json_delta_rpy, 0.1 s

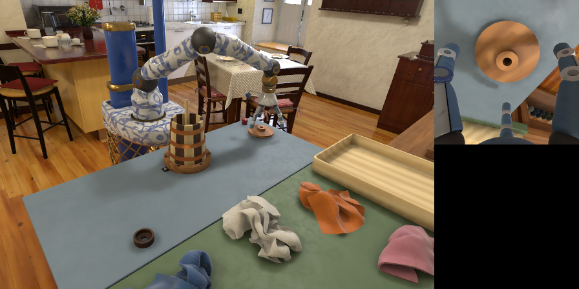R 417 411 66, 1 0 -100, 4 100 0, 142, tips 0 -82 147, 71 41 147, -71 41 147. Base. Camera 1168 -542 598, -65 58 -49, 64 76 4

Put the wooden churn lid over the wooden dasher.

{}
